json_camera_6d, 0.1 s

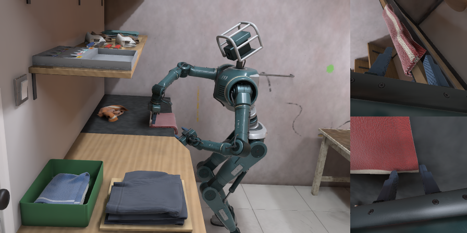R -137 22 2071, -17 86 48, 13 51 -85, 42. L 25 100 2109, -54 -29 79, -75 60 -29, 62. Base. Camera 1516, 6 -95 -31
{"right": {"position": [-0.137, 0.022, 2.071], "rotation": [0.975, 0.083, 0.204, 0.135, 0.508, -0.851], "gripper": 0.042}, "left": {"position": [0.025, 0.100, 2.109], "rotation": [0.388, 0.747, 0.540, -0.749, 0.597, -0.287], "gripper": 0.062}, "base": [0.000, 0.000, 0.000]}

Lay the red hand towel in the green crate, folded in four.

{"right": {"position": [-0.137, 0.026, 2.073], "rotation": [0.975, 0.089, 0.205, 0.133, 0.505, -0.853], "gripper": 0.042}, "left": {"position": [0.015, 0.095, 2.122], "rotation": [0.390, 0.746, 0.539, -0.748, 0.598, -0.287], "gripper": 0.062}, "base": [0.000, 0.000, 0.000]}
